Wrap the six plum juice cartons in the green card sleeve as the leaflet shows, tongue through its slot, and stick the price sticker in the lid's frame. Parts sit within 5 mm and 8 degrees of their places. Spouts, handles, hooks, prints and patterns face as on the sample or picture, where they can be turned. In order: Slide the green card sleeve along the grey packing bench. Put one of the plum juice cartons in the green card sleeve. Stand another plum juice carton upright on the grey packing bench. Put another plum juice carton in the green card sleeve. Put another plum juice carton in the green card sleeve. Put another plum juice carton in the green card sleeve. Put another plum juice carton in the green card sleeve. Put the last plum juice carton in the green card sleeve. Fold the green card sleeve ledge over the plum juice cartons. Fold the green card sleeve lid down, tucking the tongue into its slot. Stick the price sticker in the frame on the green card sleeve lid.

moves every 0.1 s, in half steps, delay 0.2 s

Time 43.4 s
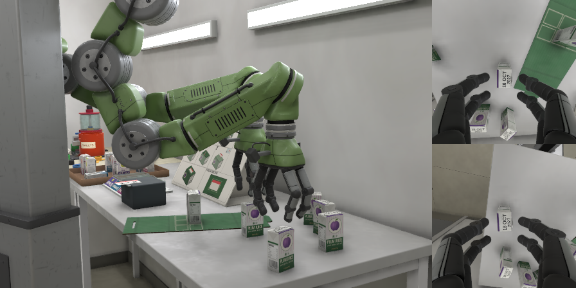C508 R531568492500600501436500577050t518467647i518533647m482533647r482467647e459533499 L521569549500600500464500593050t518533646i518467646m482467647r482533646e444515553

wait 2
R498500498
hold
Re484460503
hold
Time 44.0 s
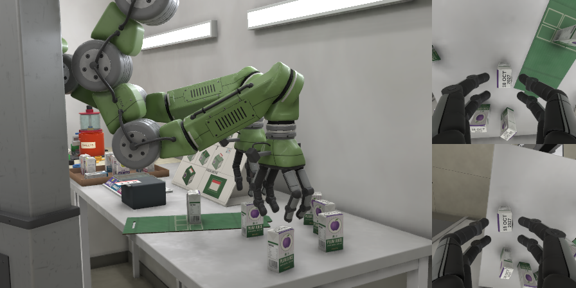C508 R531569492500600500436500577050t518467646i518533647m482533647r482467647e459533499 L521569549500600500464500593050t518533646i518467646m482467647r482533646e444515553

hold
R494516501t500501500i500498500m500498500r500502500 L496518501t500499500i500502500m500502500r500498500
R493534503t500504500i500493499m500493499r500507499e488514500 L494536501t500496499i500507499m500507498r500493499
R494538503t500502500i500498500m500498500r500502500 L494540501t500496500i500504500m500503500r500496500
R496534503t500504500i500496500m500496500r500503500 L496532501i500504500m500505500r500496500
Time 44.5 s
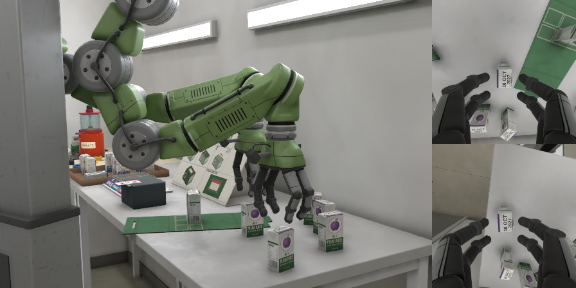C508 R531570492500600500436500577050t518467646i518533647m482533647r482467647e459534499 L521570549500600500464500593049t518533646i518467646m482468647r482533646e444515553

R498532500t500502500i500497500m500497500r500503500 L498530500500500498500t500500501i500501501m500501501r500499501
R498528498t500505499i500492498m500492498r500508498 L498530500t500499500i500502500m500502500r500498500
R498516498t501500500i500499500m500499500r500501500 L498518498t500495499i500507498m500507498r500493498
R498504498500500498500t500503499i500496499m500496499r500504499 Lt500499500i500502500m500502500r500498500
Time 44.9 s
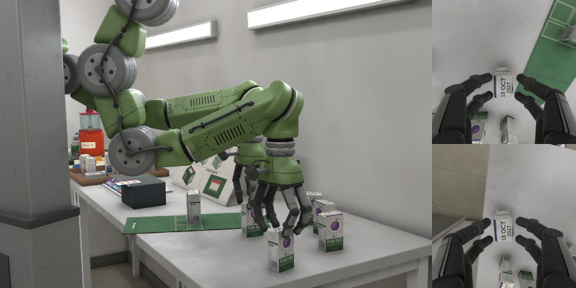C508 R531578493500600500436500577041t518471646i518528647m482528646r482472647e457537499 L520578549500600500464500593041t518529646i518472646m482473646r482528646e443518553

Rt500500501i500503501m500502501r500497501 Lt500500501i500499501m500499501r500501501
Rt500501501i500499501r500501501 Lt500499501m500498501r500502501
Rt500503501i500497501r500499501 Lt500496500
R498500500t500505500 L498498500t500494500
